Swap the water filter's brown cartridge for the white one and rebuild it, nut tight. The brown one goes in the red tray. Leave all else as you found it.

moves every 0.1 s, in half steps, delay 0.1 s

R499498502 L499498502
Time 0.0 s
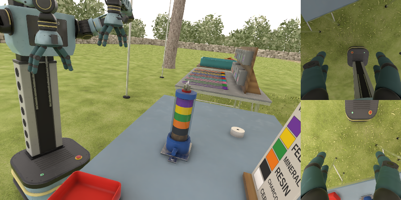C519 R408533427500600500564500577112t519434631i519566631m481566631r481434631e334462412 L455509483500600500436500423112t519566631i519434631m481434631r481566631e458467558

R497494501
R497486501
R497468501 L497500501
R499450502
R499426502
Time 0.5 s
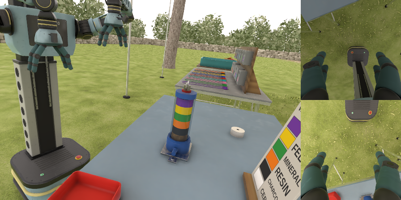C519 R408530427500600500564500577112t519434631i519566631m481566631r481434631e333461412 L455509483500600500436500423112t519566631i519434631m481434631r481566631e458467558

R499408502
R499404502
R499410502
R499430502
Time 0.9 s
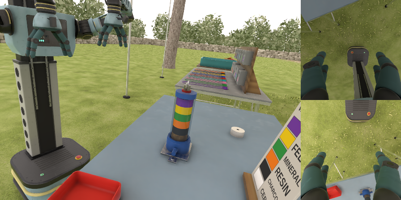C519 R408516427500600500564500577112t519434631i519566631m481566631r481434631e332457414 L455509483500600500436500423112t519566631i519434631m481434631r481566631e458467558

R497450501
R498472503
R499486502
hold
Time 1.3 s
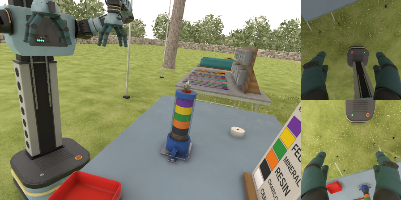C519 R408507427500600500564500577112t519434631i519566631m481566631r481434631e332455416 L455509483500600500436500423112t519566631i519434631m481434631r481566631e458467558

hold
R497500501
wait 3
R496498502
hold
hold
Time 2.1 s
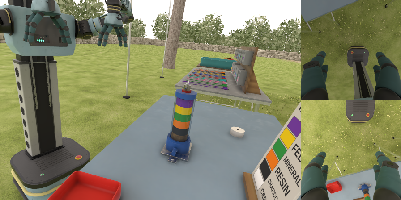C519 R408507427500600500564500577112t519434631i519566631m481566631r481434631e332455416 L455509483500600500436500423112t519566631i519434631m481434631r481566631e458467558

hold
hold
B502500500
B507499501
B514499502
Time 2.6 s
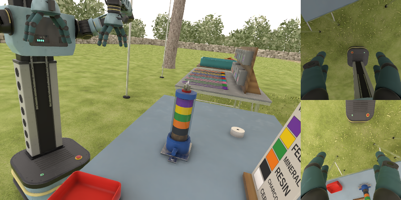C519 R408507427500600500564500577112t519434631i519566631m481566631r481434631e332455415 L455508483500600500436500423112t519566631i519434631m481434631r481566631e459467558

B521498504
B528498505
B535497506
B541497506
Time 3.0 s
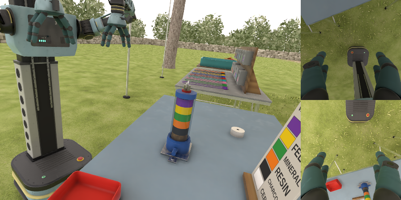C519 R415507421500600500563500577112t519434631i519566631m481566631r481434631e342455407 L463509477500600500437500423112t519566631i519434631m481434631r481566631e466467551

B545496507
B550496508
B554495509
B557495509
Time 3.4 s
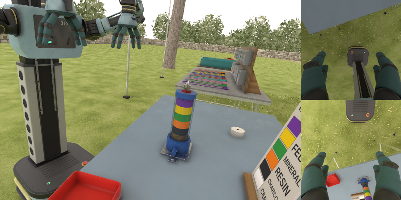C519 R431507409500600500562500579112t519434631i519566631m481566631r481434631e359455393 L477509467500600500438500421112t519566631i519434631m481434631r481566631e480467540

B558495510
B560496510
B560496510
B560495510
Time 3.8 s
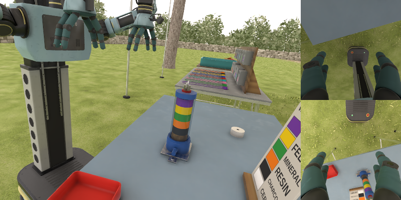C519 R452507394500600500559500580112t519434631i519566631m481566631r481434631e380455377 L496509453500600500441500419112t519566631i519434631m481434631r481566631e497467527

B558495510
B556495509
B553496508
B549496508
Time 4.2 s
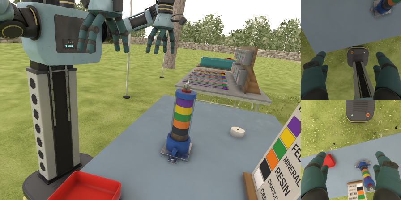C519 R473507381500600500557500582112t519434631i519566631m481566631r481434631e400455361 L515509441500600500443500418112t519566631i519434631m481434631r481566631e513467515

B544496507
B539497506
B533497505
B526498505
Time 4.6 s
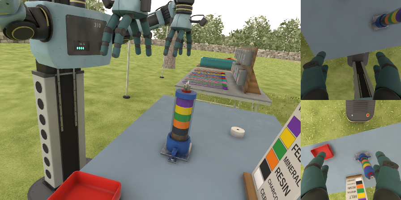C519 R488507371500600500556500583112t519434631i519566631m481566631r481434631e415455351 L530509432500600500444500417112t519566631i519434631m481434631r481566631e526467507

B519498504
B512499502
B506499501
hold
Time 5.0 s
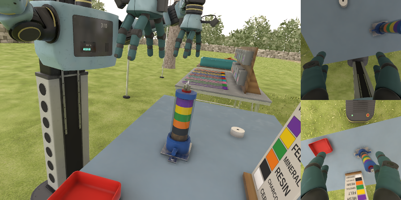C519 R495507367500600500555500584112t519434631i519566631m481566631r481434631e420455347 L535509428500600500445500416112t519566631i519434631m481434631r481566631e530467504

hold
hold
hold
hold
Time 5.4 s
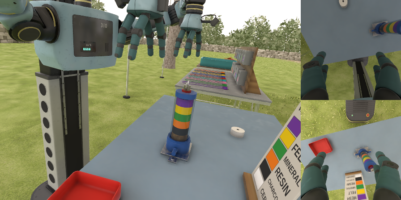C519 R494507367500600500555500584112t519434631i519566631m481566631r481434631e420455347 L535509428500600500445500416112t519566631i519434631m481434631r481566631e530467504

Rt500505502i500498501m500498501r500502501
Rt500530509i500487505m500487505r500513505
Rt500558507i500468509m500468509r500532509
Rt500579494i500452508m500452508r500548508
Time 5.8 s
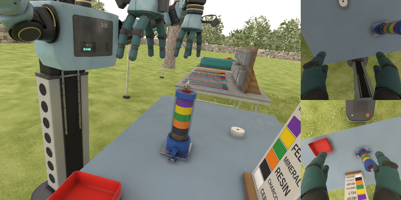C519 R494507367500600500555500584095t519449637i519560634m481560634r481440634e420455347 L535509428500600500445500416112t519566631i519434631m481434631r481566631e530467504

Rt500574480i500453504m500453504r500547504
Rt500551477i500469501m500469501r500531501
Rt500526483i500485499m500485499r500515499
Rt499514491i500489499m500495499r500505499
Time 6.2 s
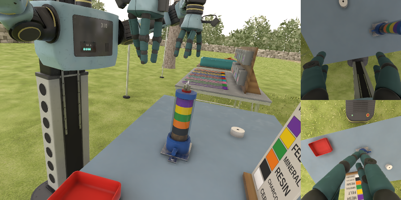C519 R495507367500600500555500584000t519519629i519529641m481514640r481486640e420455347 L535509428500600500445500416112t519566631i519434631m481434631r481566631e530467504

Rt497505495i500479494m500497495r500503495
Rt488494499i500482484m500499484r500501484
Rt487486501i500483470m500501471r500499471
Rt488483502i500488467m500503472r500497472
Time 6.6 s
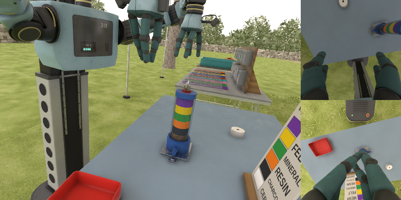C519 R494507367500600500555500584000t512515630i519523637m481509633r481491633e420455347 L535509428500600500445500416112t519566631i519434631m481434631r481566631e530467504

Rt494489501i500495477
Rt495492501i500497486
Rt497498499i500501495m500503497r500497497
Rt498500500i500500496m500502497r500498497
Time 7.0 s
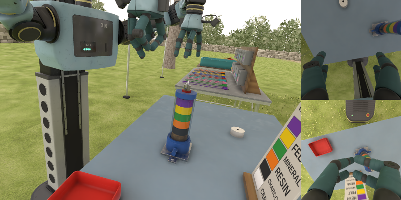C519 R494507367500600500555500584000t503501631i519513609m481512609r481488609e420455347 L535509428500600500445500416112t519566631i519434631m481434631r481566631e530467504

R503498502t499501500m500501497r500499497 L498504499497502498500t500488500i500512500m500512500r500488500
R511496504500498500500t499499501i500500498m500500497r500500497 L500512493490506497500
R531494507500494500500 L499524483484510492500t500489500i500511500m500511500r500489500
R554492511500488500500t499500501i500499499 L499538474474516489500t500489499i500510499m500510499r500490499
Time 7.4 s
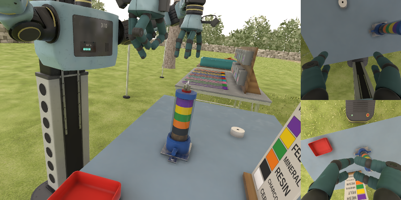C519 R496507367500600500554500584000t502500632i519513606m481513606r481487606e423455348 L535510427501600497444498417096t519556631i519443632m481443632r481557632e530468505

R580494515500482500500 L502550466466520487500t500498500i500502500m500502500r500497500
R598500519500478500500t500501500 L503554464461524484500t500490501i500516501m500516501r500484501
R607514520499476497500 L502554462459524483500t500497500i500505500m500505500r500495500
R606532522499476497500 L500550461459524483500t500496500
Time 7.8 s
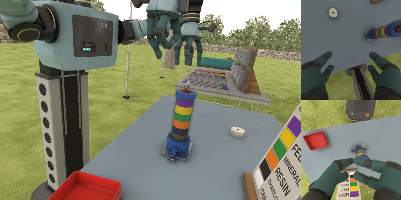C519 R509506369499600500545500589000t501501632i519513606m481513606r481487606e437457355 L536518421508597478434488426078t519548632i519453632m481453632r481547632e532474510

R596544518499478497500 L499548460459524483500t500495500i500507500m500507500r500493500
R584548515499480497500 L498544461459524483500t500500499i500499499m500499499r500501499
R567544512499482497500 L497538463463522485500t500501500
R548532510499486497500 L496530467466520487500
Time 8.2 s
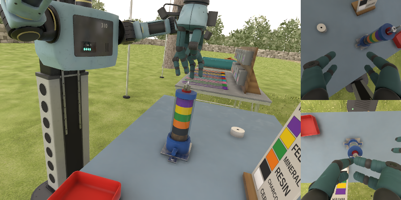C519 R526513372499600500534500594000t501501632i519513606m481513606r481487606e451464363 L537526414512588455423480440070t519544631i519457631m481457631r481543631e532481515

R527520505 L495526469468518488500
L496524467468520488500i500499500m500499500r500501500
L494524466464522486500
L493522465463522485500
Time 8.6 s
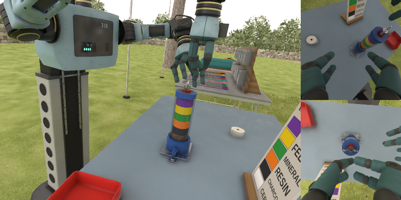C519 R531517373499600500529500596000t501501632i519513606m481513606r481487606e455467366 L536531408512577438415476453076t519546631i519454631m481454631r481545631e532486519

L492522467461522484500e498530515
L491520469461524484500
L493516473463522485500
L493512477466520487500
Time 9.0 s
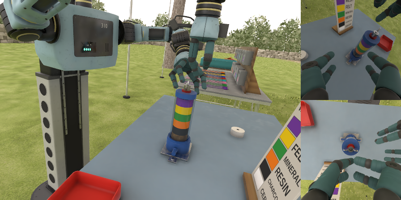C519 R531517373500600500529500596000t501501632i519513606m481513606r481487606e455467366 L535534401509560421407475471076t519546631i519454631m481454631r481546631e532491521

R497500501 L492510479467520485500
L491510480465520484500
L490510482463522485500
L489510484461524484500
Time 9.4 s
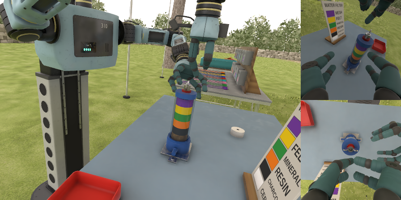C519 R531517373500600500529500596000t501501632i519513606m481513606r481487606e455467366 L534535397503543410403480487076t519546631i519454631m481454631r481546631e532497522

L488510486461524484500
L487510487461524484500
L487508490461524484500
L489508491461524484500
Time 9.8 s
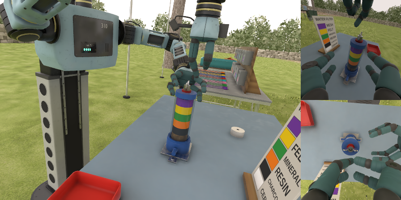C519 R531517373500600500529500596000t501501632i519513606m481513606r481487606e455467366 L532537395492521403401488505076t519546631i519454631m481454631r481546631e532502521

L488506493464522486500
L490504494469516489500
L493502496481510493500
hold
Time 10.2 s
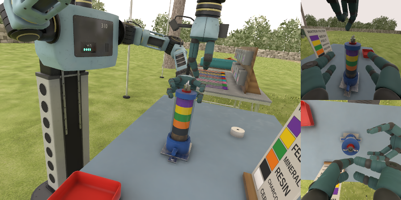C519 R531517373500600500529500596000t501501632i519513606m481513606r481487606e455467366 L531537394482502402402498518076t519546631i519454631m481454631r481546631e532506518

L497500498497502498500
hold
hold
L497498501
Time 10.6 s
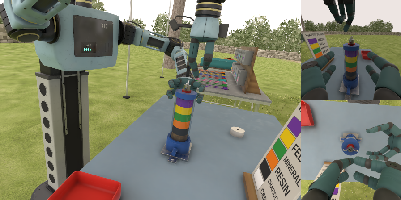C519 R531517373500600500529500596000t501501632i519513606m481513606r481487606e455467366 L531538393480500402402500520076t519546631i519454631m481454631r481546631e532507517

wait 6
L496498500
hold
hold
L496498500
hold
hold
R489500503
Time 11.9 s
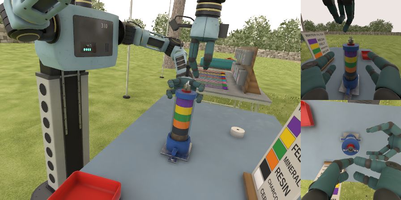C519 R531517373500600500529500596000t501501632i519513606m481513606r481487606e455467366 L530537393480500402402500520076t519546631i519454631m481454631r481546631e532507517

R479502504
R462508510
R451512512
R451522512
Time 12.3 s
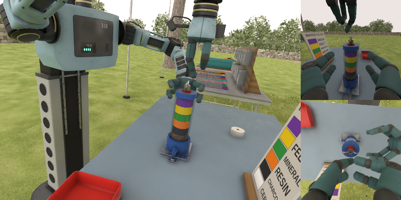C519 R528518374500600500529500596000t501501632i519513606m481513606r481487606e451465362 L530537394480500402402500520076t519546631i519454631m481454631r481546631e532507517

R462528510
R478532505
R490528501
R497518489
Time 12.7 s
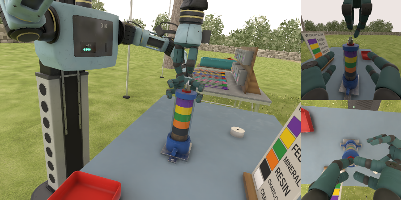C519 R522523376500600500529500596000t501501632i519513606m481513606r481487606e447465358 L530537393480500402402500520076t519546631i519454631m481454631r481546631e532507517

R499508478
R503500472
R510498471
R519498476
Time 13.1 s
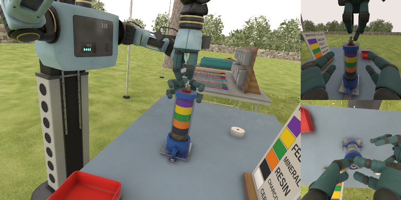C519 R523524372500600500529500596000t501501632i519513606m481513606r481487606e448466357 L530537393480500402402500520076t519546631i519454631m481454631r481546631e532507517

R525498482
R529500490
R532500498t499498500
R532500512
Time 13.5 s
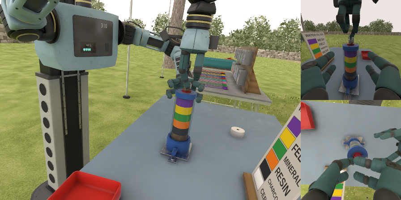C519 R527524369499600500529500596000t502501633i519513606m481513606r481487606e452468361 L530537393480500402402500520076t519546631i519454631m481454631r481546631e532507517

R531498526
R522498537t499501499
R512498542
R493498543t499503499
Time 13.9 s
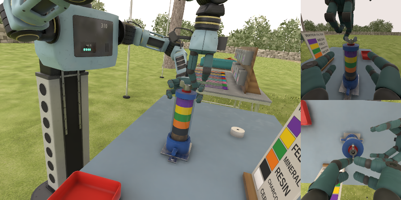C519 R532524373499600500529500596000t501498633i519513606m481513606r481487606e456470366 L530537393480500402402500520076t519546631i519454631m481454631r481546631e532507517

R478498540
R464498530t499504499
R455498517t499504498e470476475
R452498499
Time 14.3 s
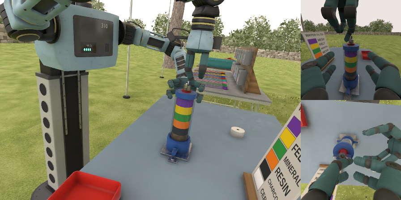C519 R530524380500600500529500596000t501500633i519513606m481513606r481487606e453467364 L530537393480500402402500520076t519546631i519454631m481454631r481546631e532507517

R455498482
R466500468
R479500457
R497500454t499497501
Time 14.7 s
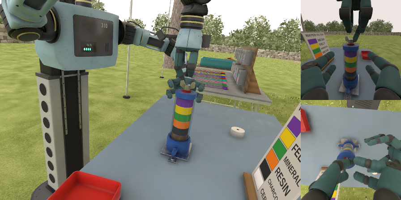C519 R523524377500600500529500596000t501504631i519513606m481513606r481487606e448464359 L530537394480500402402500520076t519546631i519454631m481454631r481546631e532507517

R512500456t499496502
R528498465t499494502
R538500479
R544500496t498495501
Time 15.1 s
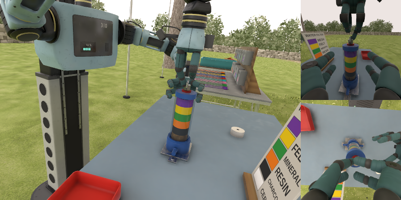C519 R525524370500600500529500596000t502502632i519513606m481513606r481487606e450467360 L530537393480500402402500520076t519546631i519454631m481454631r481546631e532507517

R540500515
R531498530
R518498541
R501496545
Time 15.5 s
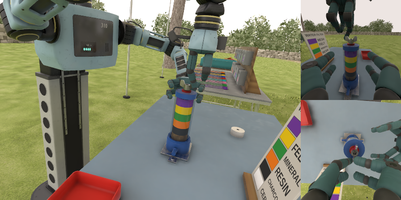C519 R532524372499600500529500596000t501496634i519513606m481513606r481487606e456469366 L530538393480500402402500520076t519546631i519454631m481454631r481546631e532507517

R485498545
R469498535
R460498525t499503498
R454498507t499504498
